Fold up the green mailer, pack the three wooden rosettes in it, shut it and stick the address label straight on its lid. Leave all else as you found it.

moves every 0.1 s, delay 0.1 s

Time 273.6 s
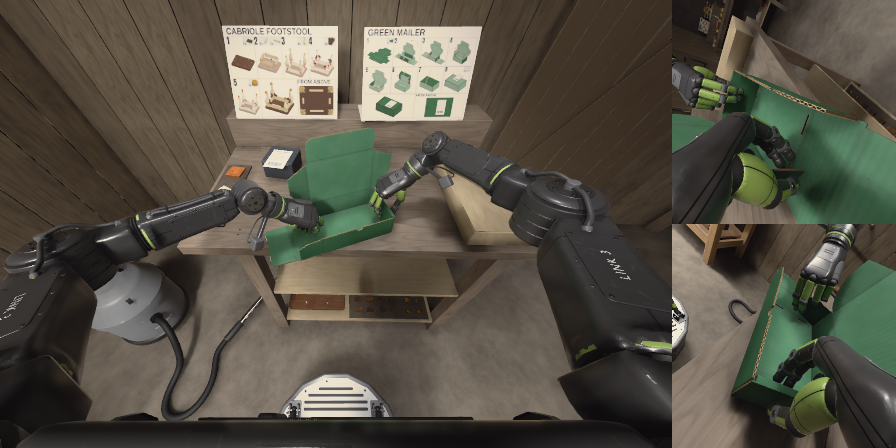C548 R536623372498600500402498479021t515529624i524564626m506564625r491540566l479540559e578560310 L477629359501591541400500503016t515469625i524438625m506438625r490460567l478461560e396573294 E500549

R497500505500491498500t501517495i499491497m500491497r499500498l500500498
R497499504500492499500t500501500i500499500m500499500r499500500l500499500
R497498501500495499500t501510497i499495498m500495498r500500499l500500499
R499498498i499496499r500500497l500500497
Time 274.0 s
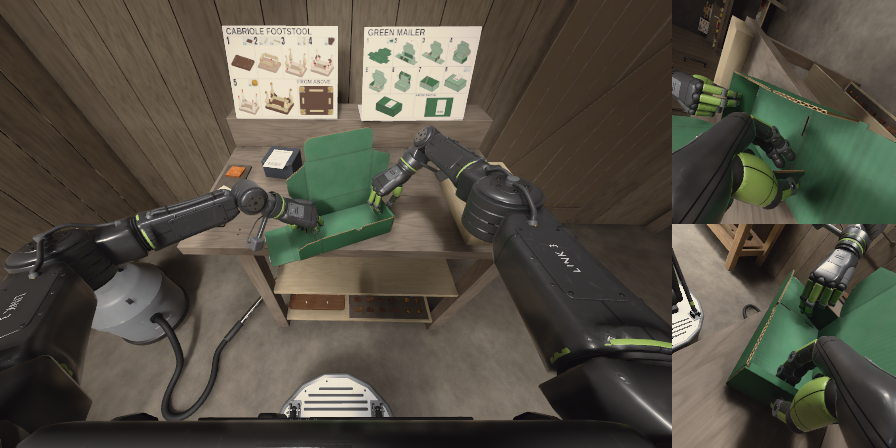C548 R535623374500600500405500468010t516535623i523559624m506560624r490540565l479539559e560562313 L477630358501591541400500503016t515469625i524438625m506438625r490460567l478461560e396573294 E500549

Rt499496502i500503501m500503501r500500501l500500501
Rt499492503i501505502
Rt501511496i500496498m500495498r500501501l500500501 L501498499
Rt504531486i498484494m499484493r500501498l500500498
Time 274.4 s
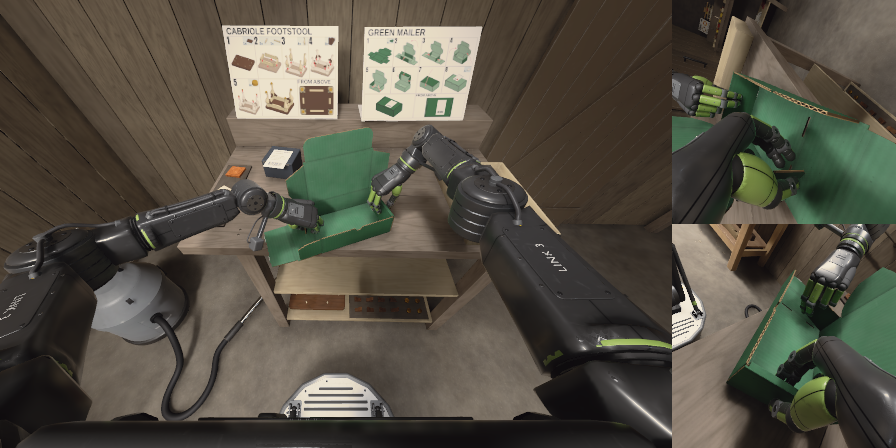C548 R535623375500600500405500468012t515534624i523561625m506561624r490540565l479539559e558562313 L477629358501591541400500503016t515469625i524438625m506438625r490460567l478461560e396573294 E500549

Rt506540478i497479491m499479490r500500497l501500497
Rt505535480r500500497l501501497
Rr500500497
Ri495484493r500500497l501501498
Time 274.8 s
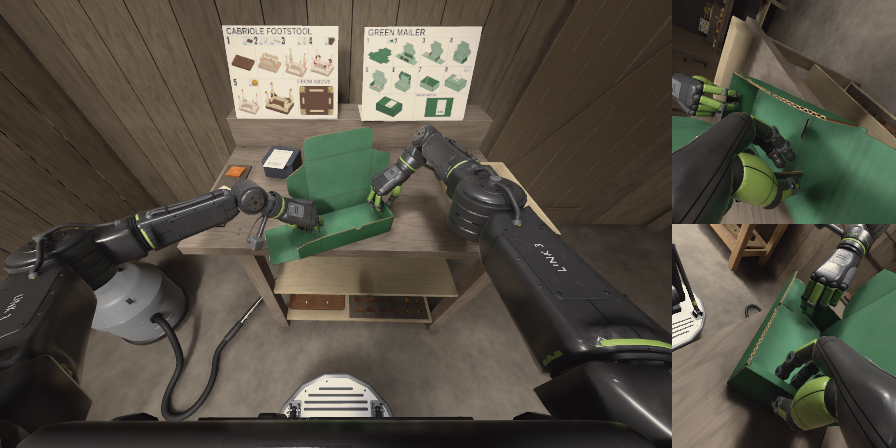C548 R535623374500600500405500467003t515538623i525556624m501556623r490540562l479540556e558562313 L477629359501591541400500503016t515469625i524438625m506438625r490460567l478461560e396573294 E500549

R501499496t506536479r500500497l500500498e515500498 L500499498500501500500
R501499492501503500500i496483492l500500498e541497495 L499499498500503500500e501499503
R502499487500505500500t505535480i498481492r500501497l500500498 L499499498500504500500
R502498486500505501500 L500498499500505500500
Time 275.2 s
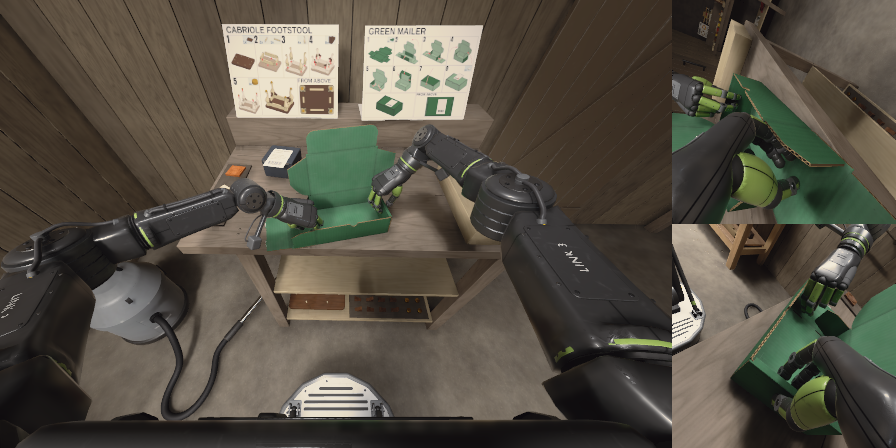C548 R535623372501600500404501471003t516539623i523558624m500556623r490540558l479540553e572561311 L477629358503591541400500507016t515469625i524438625m506438625r490460567l478461560e396573294 E500549

R501499485500506501500t504535480l500501498 L499500499500506500500
R500498483501508501500 L497499499500507500500
R500498480501509500500i496481491r499501499 L497499498500508500500
R500499479500509500500t503535480m504483490l500501499 L497499498500509500500
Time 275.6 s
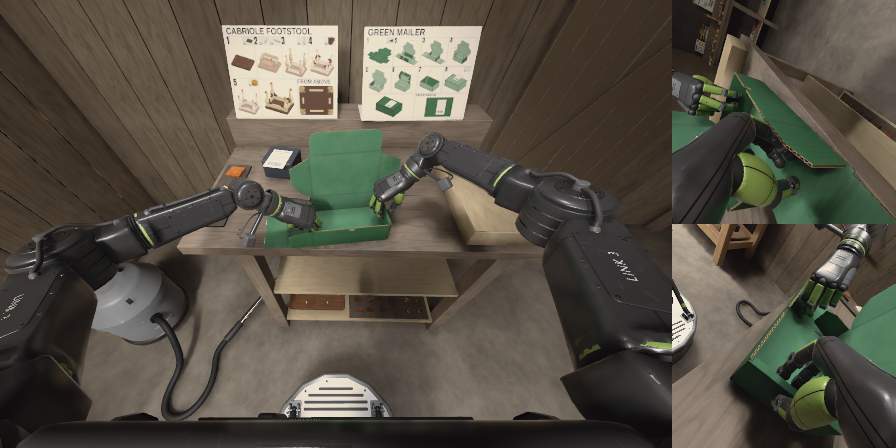C548 R536623365501600500402501482003t515539623i521558624m501556623r490541557l478541551e587559306 L476629358507591540402500518016t515469625i524438625m506438625r490460567l478461560e396574294 E500549

R499499480500508501500 L498499498500509500500
R498499481500508501500m503483490r500501499e521494488 L497499499500509500500
R497498481500509500500t503535480i504482492m500485491 L497499499500509500500
R497498481500509500500 L497499499500509501500
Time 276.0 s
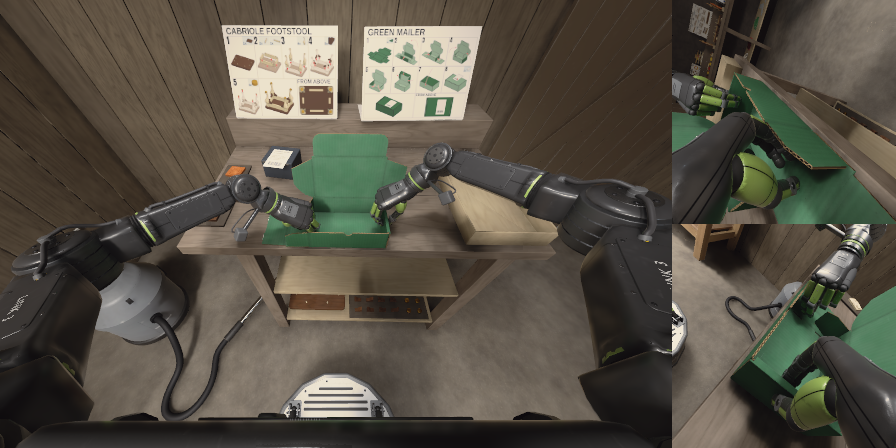C548 R535622357500600500400500495003t515539622i519557624m505556624r490543556l478542551e598556301 L475629358513591538405501531016t515469625i524438625m506438625r490460567l478461560e397574294 E500549

R497499481500509500500 L497499499500508501500
R496499481500509501500 L497499499500508500500
R497498486500506501500 L498499499500506500500
hold
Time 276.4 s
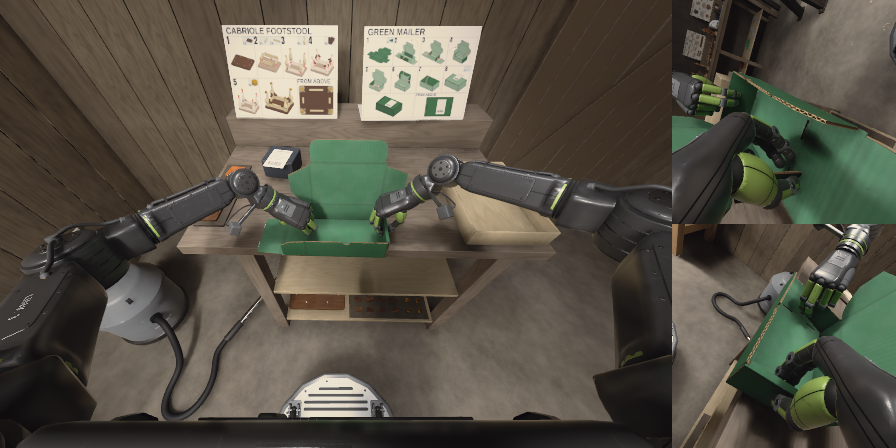C548 R533622350500600500400500507003t516539623i525556624m507557624r490543556l478542551e604555296 L474629358517591537409500542016t515469625i524438625m506438625r490460567l478461560e399575296 E500549

R499499498
hold
Rt501532483i495484492m498485492
Rt500515494i497493497m499493497
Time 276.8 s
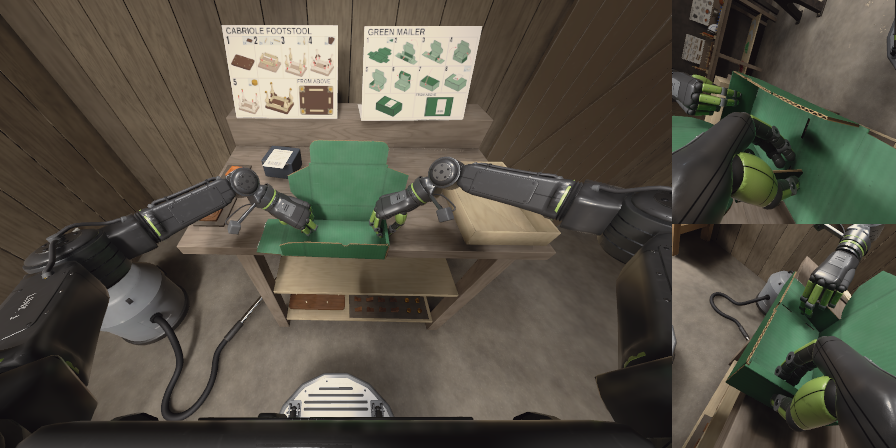C548 R533622350500600500400500507003t515539623i524556624m506557624r490543556l478542551e604555296 L474629358517591537409500542016t515469625i524438625m506438625r490460567l478461560e399575296 E500549

Rt501500500i501500500m501500500
Rt501498500i502502500m501502500
Rt501496500i502504500m501504500
Rt500491500i501509500m501509500r500498502l500499501
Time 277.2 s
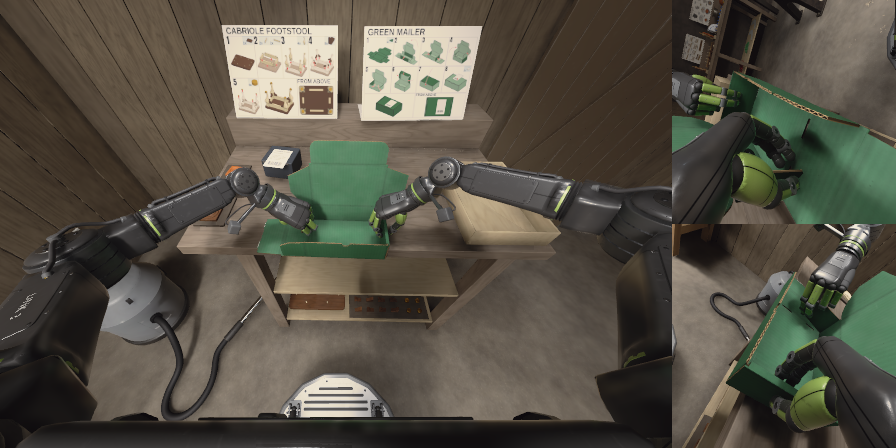C548 R533622350500600500400500507010t516535623i525559624m506560624r490543556l478542551e604555296 L474629358517591537409500542016t515469625i524438625m506438625r490460567l478461560e399575296 E500549

Rt500490501i499509501m501508501r500498506l501498505
Rt499493501i498505501m500505501r500498505l500498504
Rl501498504
Ri499500500r500501504l501499504
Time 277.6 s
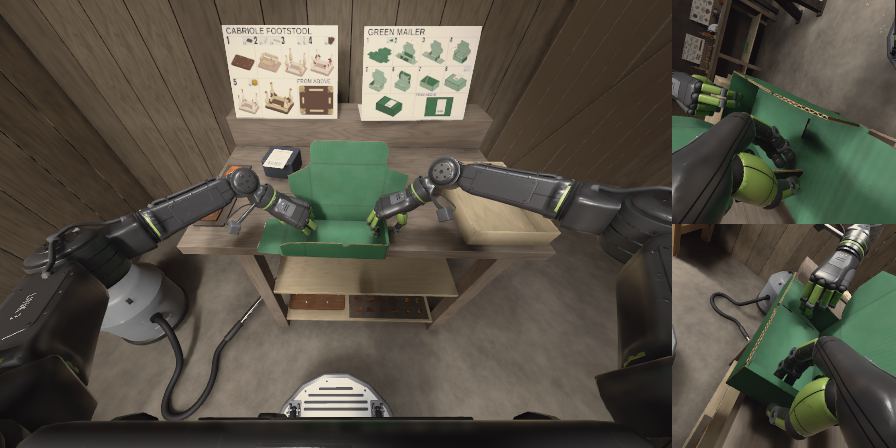C548 R533622350500600500400500507027t515526624i524567625m507567625r490540561l478539555e604555296 L474629358517591537409500542016t515469625i524438625m506438625r490460567l478461560e399575296 E500549

R500498499t500498500i500503500m499502500r500500504l501500504
R499489500t500496500i500505500m500505500r500501503
R497475501500501500500t500497500i500503500m500503500r500500502
R494470498500503500500t500487500i500513500m500513500l500500501
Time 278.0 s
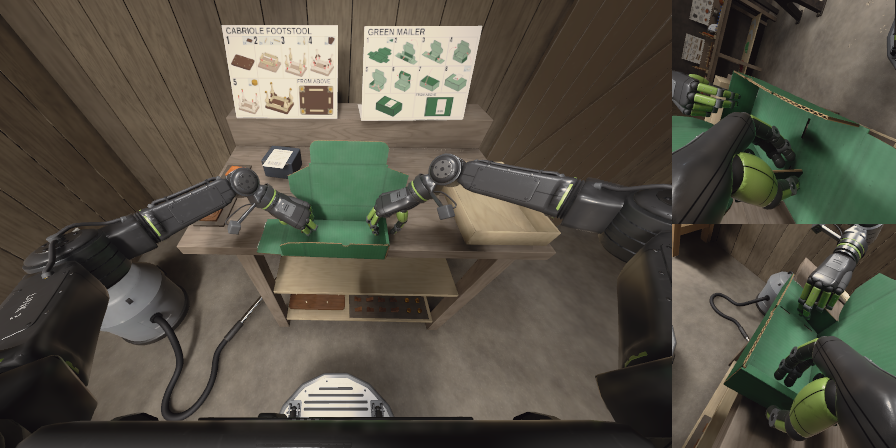C548 R533617350500600500400500508033t515523624i524571625m507571625r490541565l479539559e604553296 L474629358517591537409500542016t515469625i524438625m506438625r490460567l478461560e399575295 E500549

R491475494500506500500e501483499 Lt500502499i500498500m500497500
R486484496500510499500 Lt500509499i500491500m500490500
R480493501500514500500
R476499502500516500500 Lt500506500
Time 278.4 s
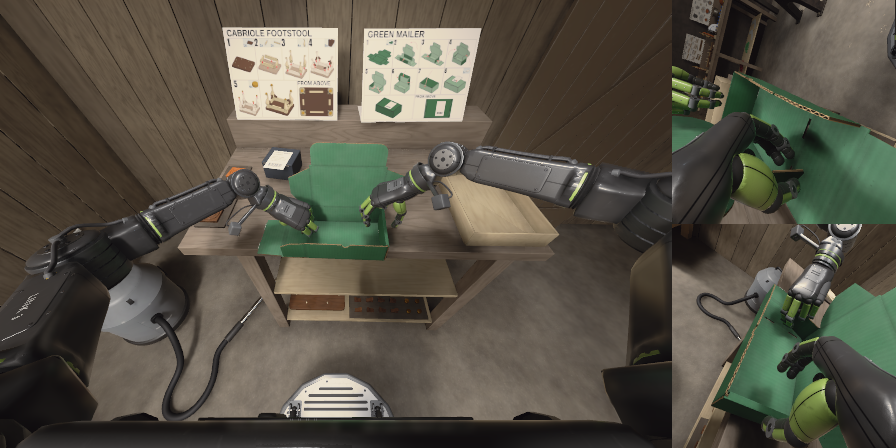C548 R527612350500600500403500522056t515512624i524582625m506582625r490541566l479539560e604548296 L474630358517591537409500542030t515476624i524431625m506430625r490460567l478461560e399576296 E500549

R475499503500517500500
R478507503500515500500
R482519504501511501500e485497510 L499498499t501503500i500498500m500498500
R486529505501509501500 L500486497i500497500m500497500
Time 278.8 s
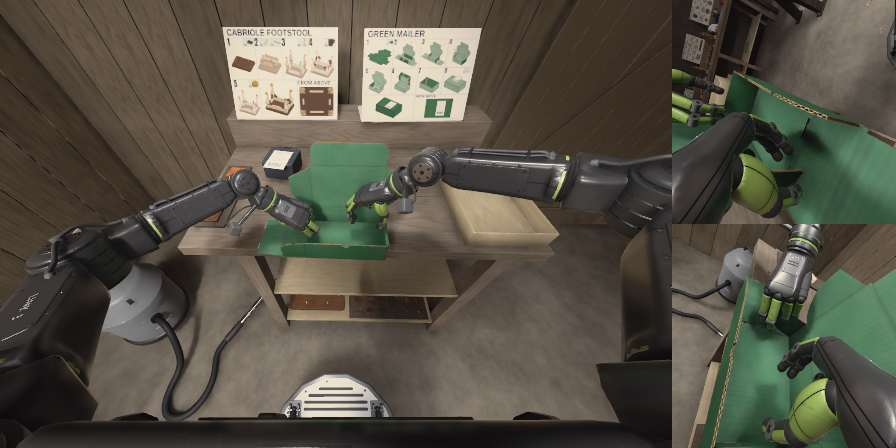C548 R517616352500600500410500543056t515511624i524582625m506583625r490541566l479539560e598544301 L474630358517591537409500542035t515478624i524428625m506428625r490460567l478461560e399575296 E500549

R489534505500508500500 L500468494t500498500i500502500m500502500e493485501
R492531503500505500500 L497459497t500495500i500505500m500505500e492479501
R495525501501503500500 L492460501m500506500e495482502
R498520500 L488461507t500496500i500505500e498484503
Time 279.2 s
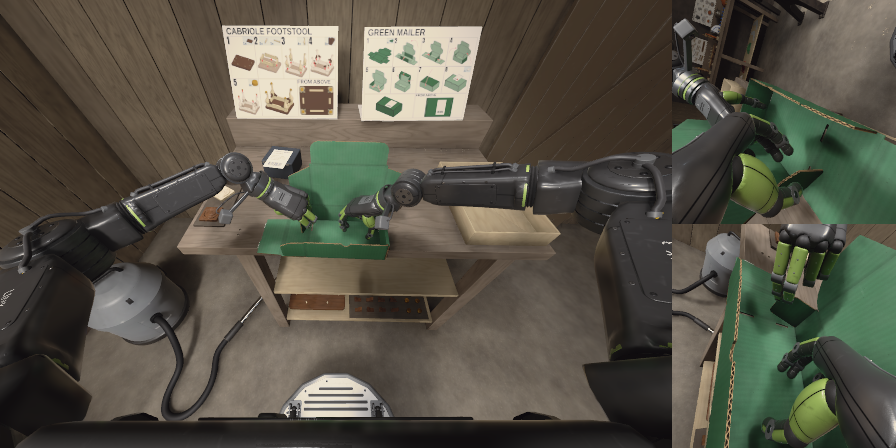C548 R513629354500600500414500550056t515511624i524582625m506583625r490541566l479539560e592548305 L472614358517591537409500542029t515475624i524431625m506431625r490460567l478461560e396568296 E500549

R500517499 L485463512t500497500i500504500m500504500e500485503
R501512499500500500500 L488474509t500497500e502489504
L496489503t499500500i500501500m501500500e502496502
L500498501500500500500t501490498i499505499m500504499r500499498l501500499e502501501
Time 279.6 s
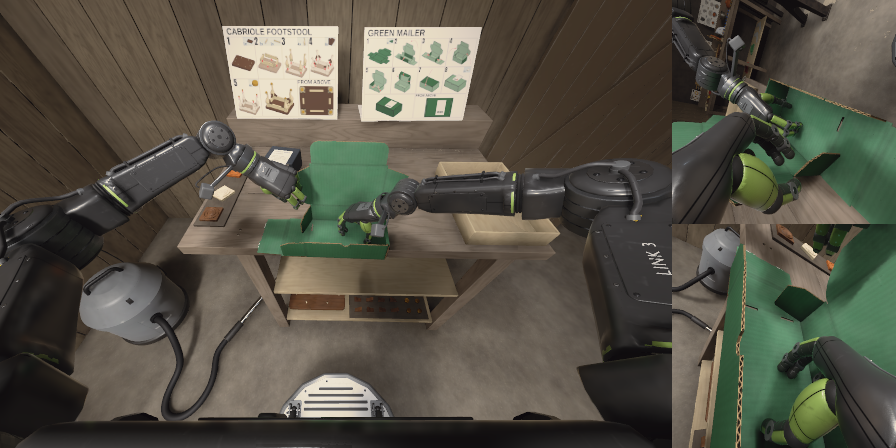C548 R513632355500600500414500551058t515510624i524582625m506582625r490541566l479539560e590550306 L468603362517591537409500542023t515472624i524435625m506434625r490460567l478461560e396563297 E500549

Rt500502501 Lt500499500i500501500m500501500r500500499l501500500e501499501
Lt501490498i499505499m500505499r500500498l500500499
Rt500503501 Lt500502500i500499500m500499500r500500501l500500501
Lt499503501i501498501m500499501
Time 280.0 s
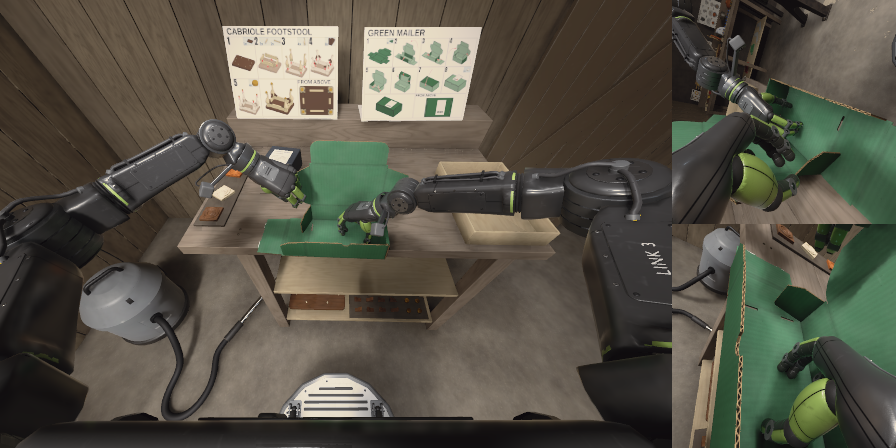C548 R513632355500600500414501551057t515510624i524582625m506582625r490541566l479539560e590550306 L468603362517591537409500542012t516465623i523439625m506438624r490460565l479461559e396563297 E500549

Rt499503500 Li501497501
hold
Rt499504500i499500500 L502500500
hold
hold
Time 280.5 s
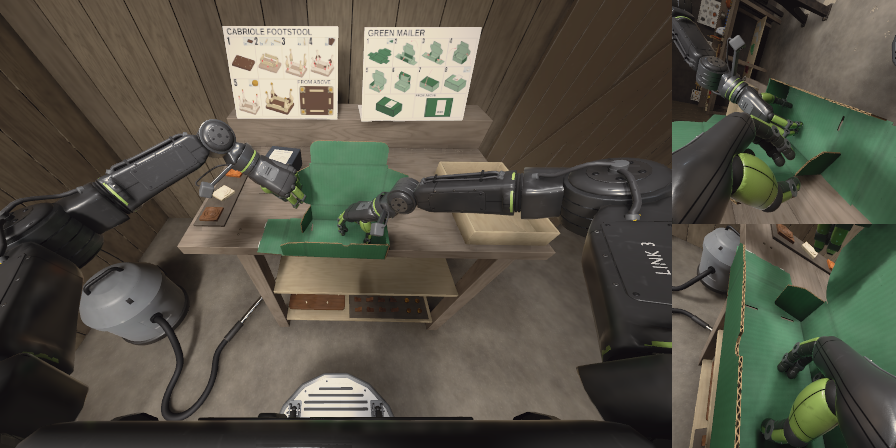C548 R513632355501600500414501551057t515510624i524582625m506582625r490541566l479539560e590550306 L468604362517591537409500542020t515471624i524436626m506436625r490460566l479461560e396563298 E500549

R502508498m500501501 L499498514
Rt499505500 L498497527
Ri500500501 L499498527
L499499522l500500499
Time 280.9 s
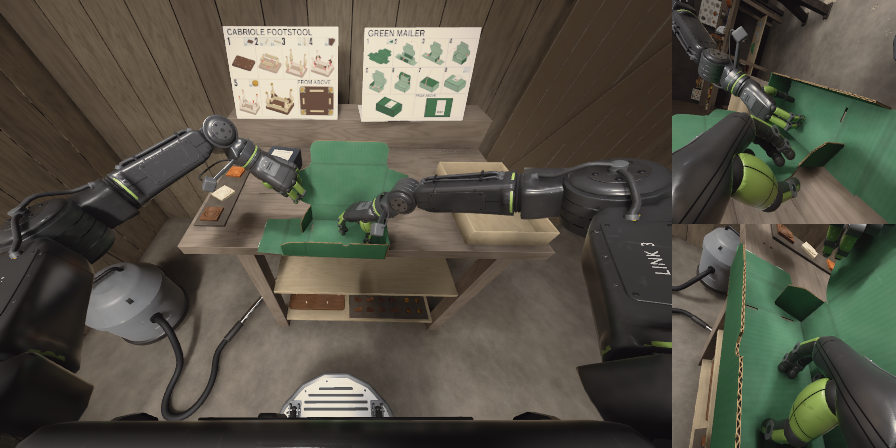C548 R513632355500600500414500551057t515510624i523582625m506582625r490541566l479539560e590550306 L467603370517591537409500542020t515471624i524436626m506436625r490460566l479461560e403562302 E500549

L499499520
R502509498t499506500 L499499517500499500500t500506500i500494500m500494500
Ri501500500 L500499506499493499500t500514500i500486500m500485500
L500499494497487498500m500483499
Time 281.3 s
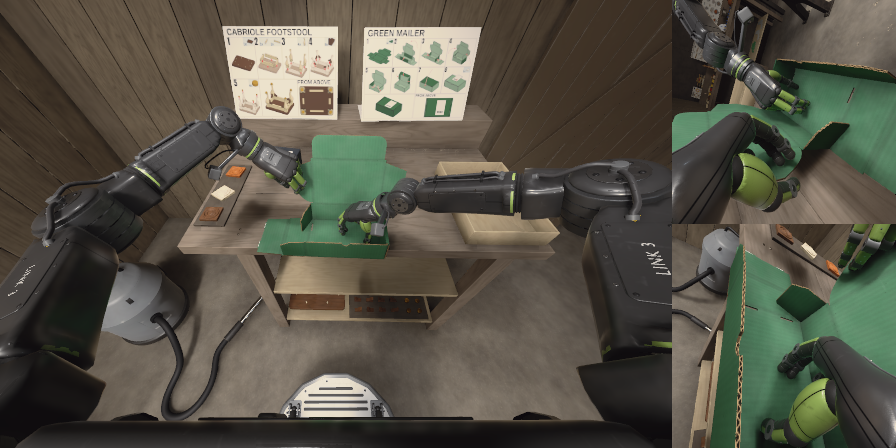C548 R513632355500600500414500551057t515510624i523582626m506582626r490541566l479539560e590550306 L467603378517592536409501541026t515474624i524433626m506432625r490460566l479461559e408562305 E500549

L500500487496484498500m500486499
Rt498507500i501500499 L500500486496484498500m500497500e478499486
L501499487497484498500m500503501e480497487
L501499487496484498500e482497487
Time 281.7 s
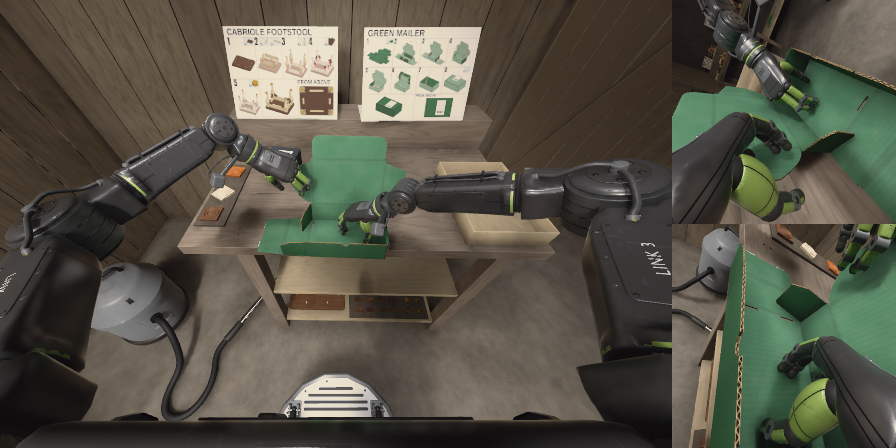C548 R513632355500600500414500551057t515510624i524582625m506582625r490541566l479539560e590550306 L467603372511593535402505518050t515484624i524422626m506418625r490460566l479461559e398562299 E500549

Ri499500500m500502500 L501500487496484497500m500503500e484496489
L501499488496484497500e485495489
Rt498508499 L501500487496484498500e487495490
Rt498508500 L501499487496484498500e488495490
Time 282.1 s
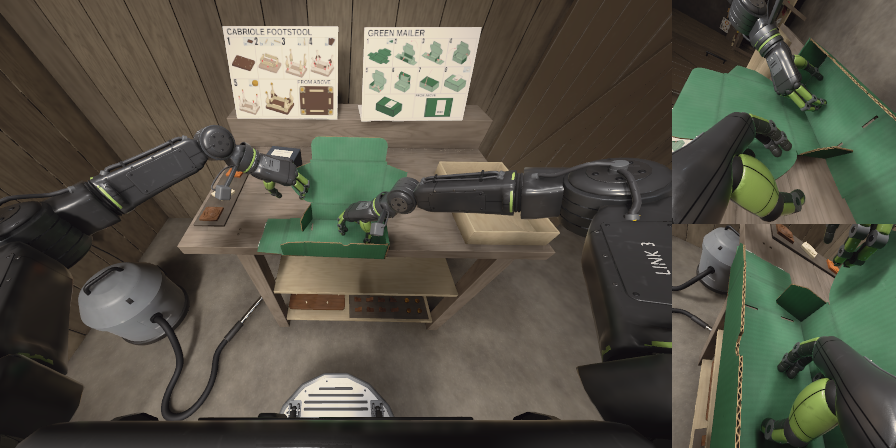C548 R513632355501600500414501551057t515510624i524582625m506583625r490541566l479539560e590550306 L467603367506595531401509493048t515485624i524422626m506422625r490460566l479461559e392560295 E500549

L501499487496484497500
Rm500501501 L501499487496484497500
L501500487496484497500
L500501485496485498500
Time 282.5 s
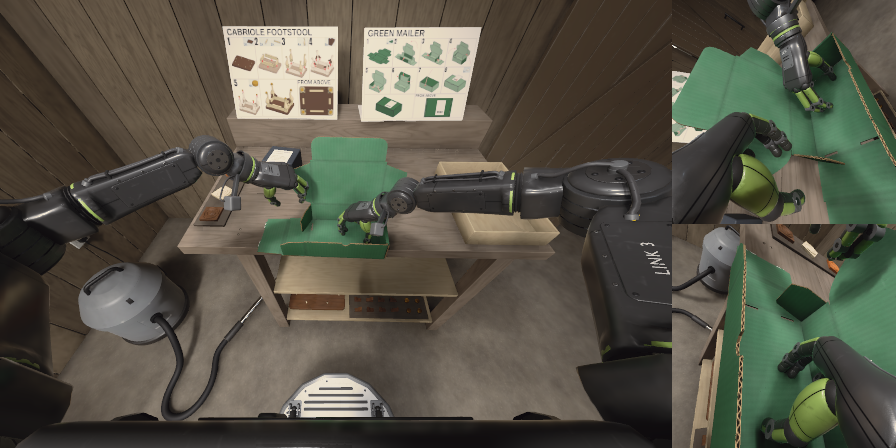C548 R513632355501600500414501551057t515511625i523582625m506583625r490541566l479539560e590550306 L467603361503596527406511468048t515485624i524422626m506422625r490460566l479461559e387558291 E500549

L498504476494489499500
L496509466491493500500
Rt498509499 L495512460490495500500
L494512459490495500500
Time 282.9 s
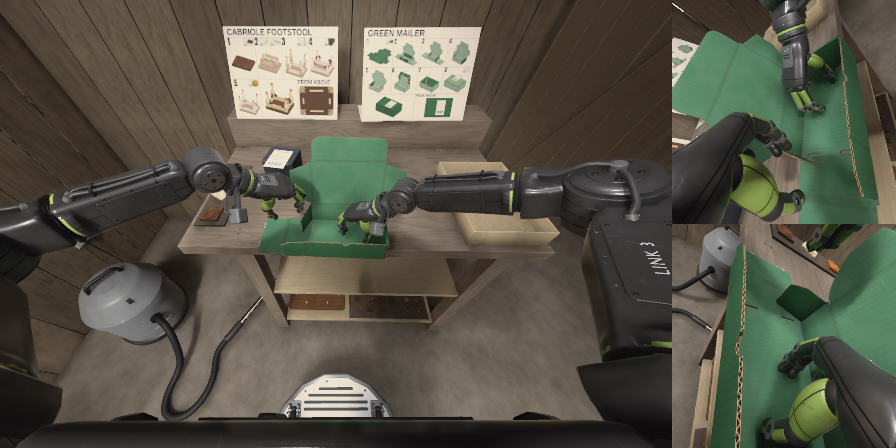C548 R513632355501600500414501551057t515511625i523582625m506583625r490541566l479539560e590550306 L466606349500599517412508453048t515485624i524422626m506422625r490460566l479461559e382558285 E500549

L494512460491496500500e487498483
L495513462491496500500
L497516470492496500500
L499522479494498500500
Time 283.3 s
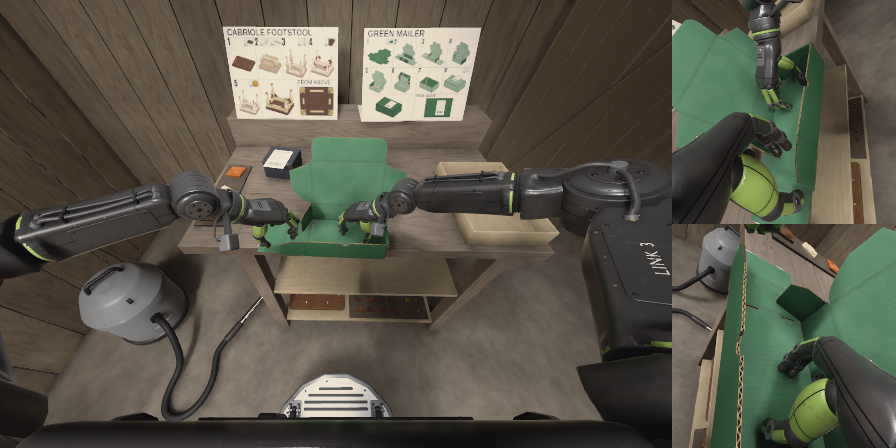C548 R513632355500600500414500551057t515511624i523582625m506583625r490541566l479539560e590550307 L463612331500600504415502447048t515485624i524422626m506422625r490460566l479461559e377558278 E500549

L502527490
Ri501500501m500500501 L502528499499499500500
Rt498510500 L498518514500496500500
L494505526500492500500
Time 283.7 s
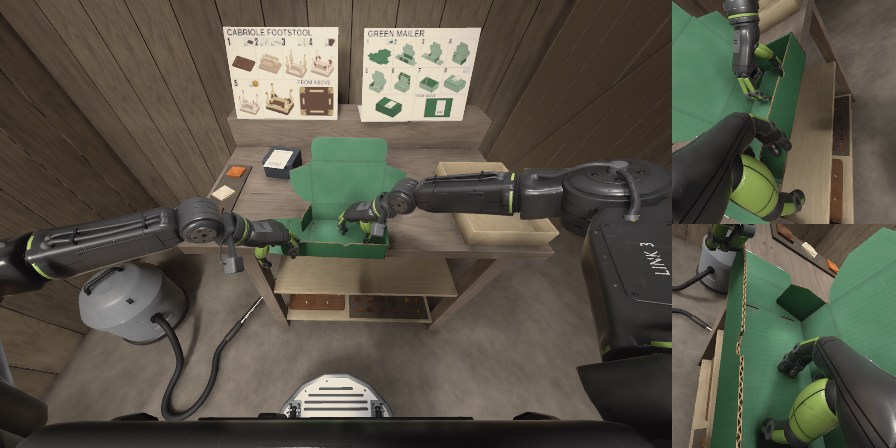C548 R513632355500600500414500551056t515512624i524582626m506582625r490541566l479539560e590550307 L463624328500600500417500445048t515485624i524422626m506422625r490460566l479461559e378563279 E500549

L500498529500487500500
Rt499506500 L508498525500484500500
Ri500500499m501500500 L513499517500483500500m499498500
L513499511500482500500e512504514
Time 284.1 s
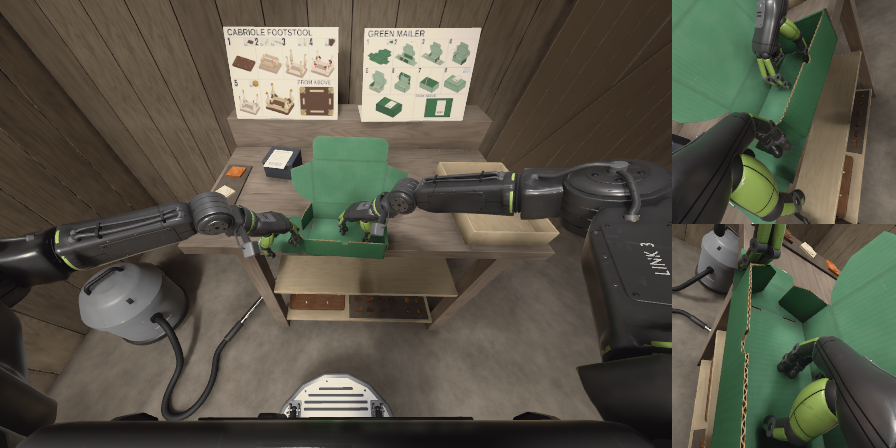C548 R513632355500600500414500551054t515514624i524582626m506583626r490541566l479539560e590550306 L464624339500600500429500429047t515485624i524422626m507423625r490460566l478461559e383565284 E500549

Rt499505499 L513498507501482500500
L513498505501483500500i500498500
Rt499504500 L514499503500483500500i500497500
L515499502500483500500
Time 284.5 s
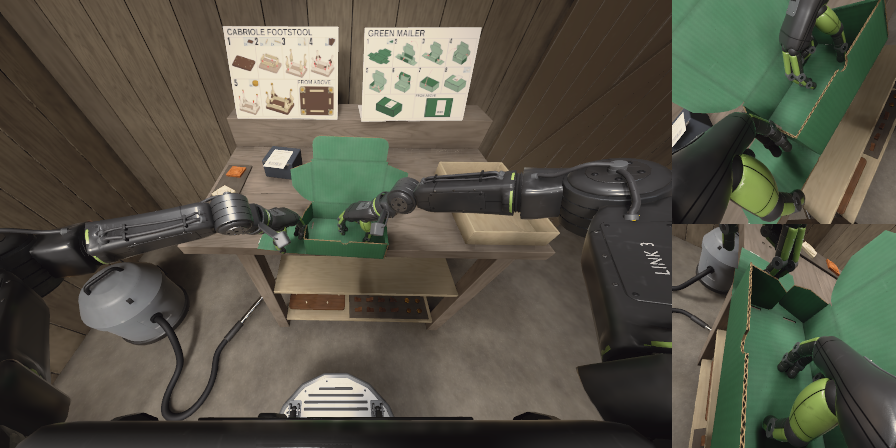C548 R513632355500600500414500551055t515513624i524582625m506583625r490541566l479539560e590550306 L469624342500600500451500413048t515485624i523423625m506421625r490460566l478461559e389568290 E500549

Rm501500501 L515498501500482500500
Rt499503501 L515499500500482500500i501498500
L518499499500483500500
Rt499503500 L521499498500484500500t500495500i500504500m500505500
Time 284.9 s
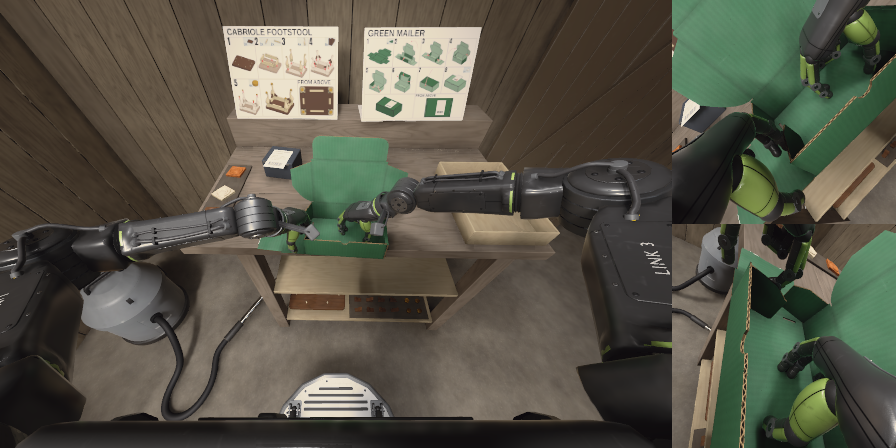C548 R513632355500600500414500551054t515513625i524582625m507582625r490541566l479539560e590550306 L475623343501600500476500403049t515485624i524421625m506421625r490460566l478461559e397572296 E500549

Rt500502500 L520500498500490501500i500505500e523503515
L517500498t500495500i500505500m500505500
L514500498t501497500i500501500m500501500r500500499
Rt499501500 L513501498t501488498i500505499m500504499r500500497l500499498
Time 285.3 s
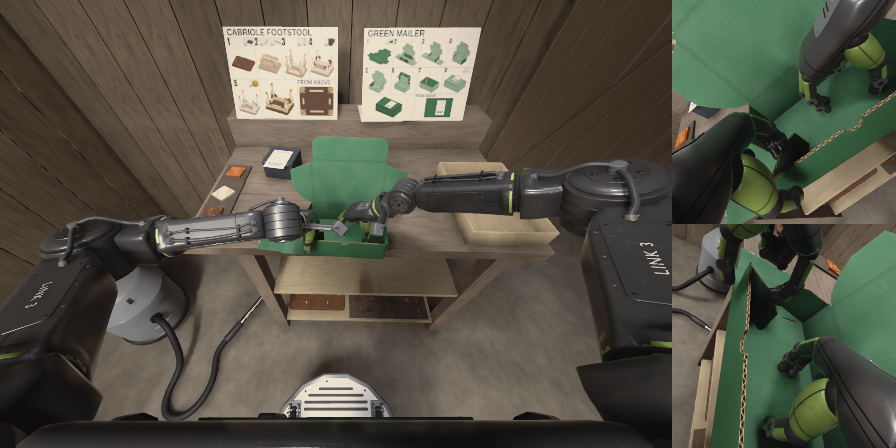C548 R513632355500600500414500551054t515513625i524582625m507582626r490541566l479539560e590550306 L483624342500600500488500401039t515480624i523426625m506427625r490460566l479461559e405573301 E500549

L510500498t502475493i499511497m500510496l501500497
Rt499500500m499500500 L505500497t504464485i498518495m500517493r500500497l501499497
L503499497t503472488m500512495r500500497l501499498
Rt500499500 L503498499t504481491m500506498r500500497l501500498
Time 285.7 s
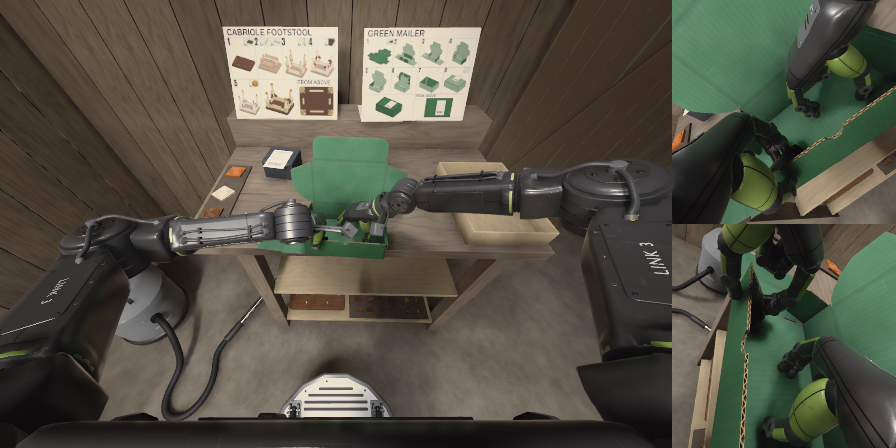C548 R513632355500600500414500551054t513514624i524582625m506582625r490541566l479539560e590550306 L486624341500600500488499401004t516458619i522438622m506439620r490460563l479460556e408574302 E500549

Rt502499500 L503498498t503486494i500508498m500505499r500500497l500500498
Rt502499500 L503498497t504478490i499517495m499514496r500500497l500500498
Rt503499501 L503498497i499518494m499515495l500500498
Rt503499501m501502501 L502498496t504476488i498519494m499516494r500499497l500499498
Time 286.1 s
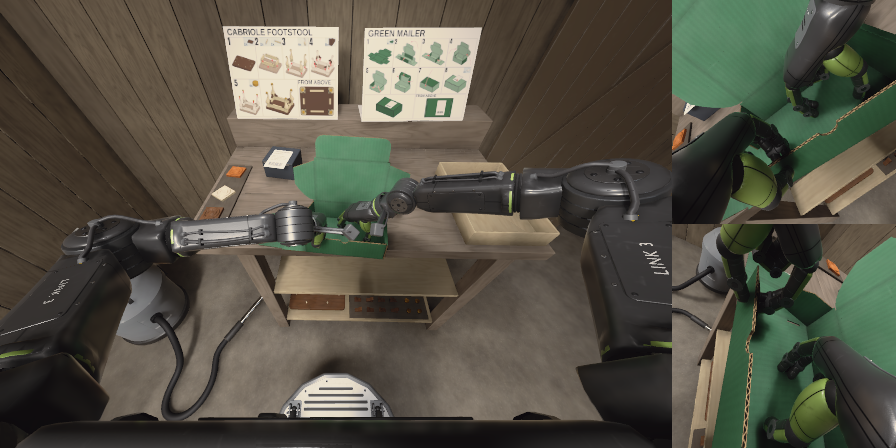C548 R513632355500600500414500551054t513513624i524582625m506581625r490541566l479539560e590550306 L487624341500600500488500401003t515457619i523439623m505441621r490460559l479460554e408574302 E500549

Rt503499501 L502499496t504473486i498519493m500516493l500499498
Rt503499501 L501500496t504472485i497519493m500516493
Rt504498501 L501500496t504471484i497520492m500516492r500499499l500499499
L501500495
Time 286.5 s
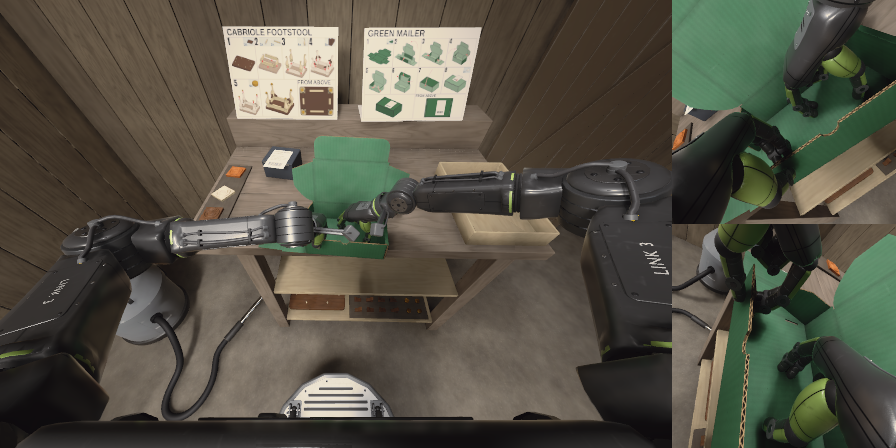C548 R513632355501600500414500551055t514512624i524582625m507581625r490541566l479539560e590550306 L487624340500600500488500401002t516458621i523440624m506442623r490459557l478459551e408574302 E500549

Rm500503500 L501500495
Rt504499500 L501501495i496518492m495517491r499499499
Rm499503500
Rm499502501 Lt502477489i497514494m497513493
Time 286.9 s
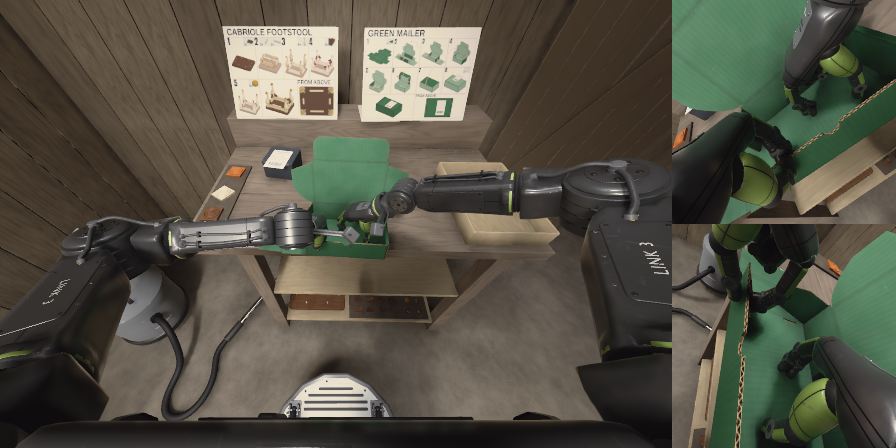C548 R513632355501600500414501551057t515511624i524582625m507583625r490541566l479539560e590550306 L487624339500600501488501401002t517459621i524440624m507443623r490458556l478458551e408575302 E500549

L500501499t501492497i500505498m502505498r501500500
L500500500t501501500i501499500m503499500
Rm499501501 L501501501t501502500i501498500m502497500
L501501502
